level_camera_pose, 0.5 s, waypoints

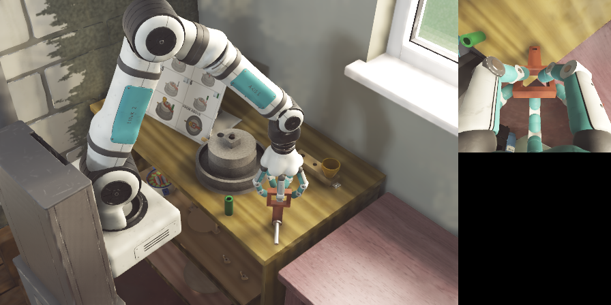R 130 1052 1060, 0 100 0, 53 0 -85, 42, tips 0 -26 143, 21 -7 142, 24 29 147, -13 19 142, -35 -14 146. Base. Camera 1199, 0 66 76, 100 0 0
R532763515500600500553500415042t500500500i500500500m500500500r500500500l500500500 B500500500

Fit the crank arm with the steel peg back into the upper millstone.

R533763529500600500553500415041t500492504i512496505m493498500r493509505l504506500
